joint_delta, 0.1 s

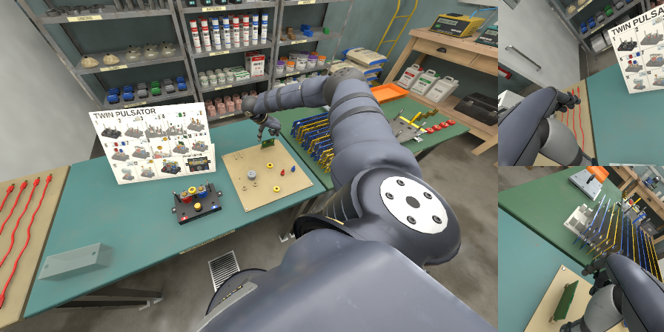R joints 95 54 -123 78 -109 87 -45, 531 -510 74, 1 0 -100, -28 -96 0, 56, tips 15 -1 125, 15 96 126, 6 44 74, -10 40 66, -22 39 59. L joints 78 50 -47 104 62 -98 41, 574 265 348, 0 0 -100, -100 0 0, 96, tips 15 12 123, 21 -106 124, 4 -106 125, -13 -107 122, -28 -104 102. Torso joints 711. Base. Head -39 51. Camera 109 -48 609, 49 -39 -78, -63 -78 0

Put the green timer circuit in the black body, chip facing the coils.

R499501500500499498500495t500506501i500496501m500500499r500500499l501500499 B500500500 E501500
